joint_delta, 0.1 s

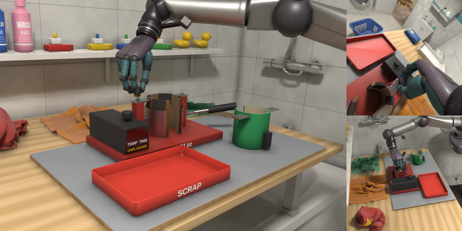R joints -9 76 71 32 -31 82 -76, 611 376 167, 0 0 -100, -39 92 1, 22, tips 15 28 124, 24 64 125, 6 65 125, -10 42 56, -22 42 51. Torso joints 684. Camera -112 792 324, 78 -57 -26, -59 -81 4

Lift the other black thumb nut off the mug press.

R444508491413497522509485t501515496i499493498m500494497r500500500l500500500
